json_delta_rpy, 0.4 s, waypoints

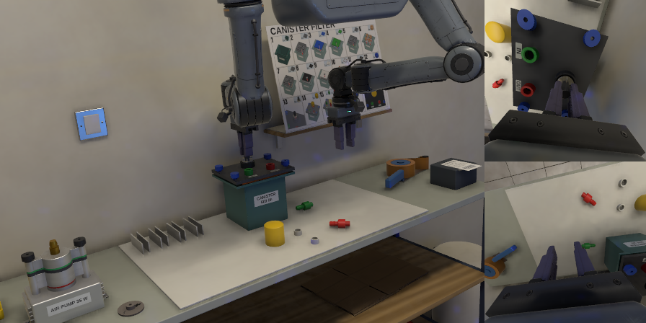R 209 -190 238, 0 0 -100, -1 100 0, 34. L 409 56 231, 1 1 -100, 100 1 1, 16. Base. Camera -977 865 651, 84 -48 -27, -52 -85 -9

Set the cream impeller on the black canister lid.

{"right": {"position": {"x": 0.3, "y": 0.0, "z": 0.1}}, "left": {"position": {"x": 0.1, "y": 0.0, "z": -10.4}, "grip": 0.10}, "base": {"forward": -0.1, "left": 0.0, "turn_left": 0.0}}
